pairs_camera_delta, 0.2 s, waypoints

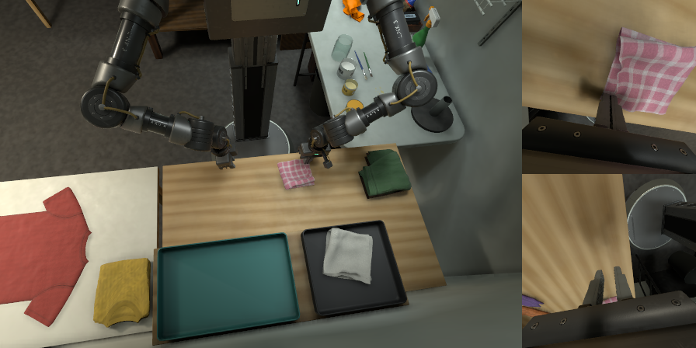R -111 -43 1035, 19 35 92, -12 -92 38, 19. L 189 -55 1132, -14 39 91, -97 11 -20, 1. Base. Camera 1831, 5 -38 -92

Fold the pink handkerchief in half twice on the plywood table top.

R: position x=+0 y=+0 z=+0 | L: position x=-4 y=-2 z=-9 rotation rx=+0.8 ry=+2.6 rz=-1.0 grip=+4 | base forward=+0 left=+0 turn_left=+0.0
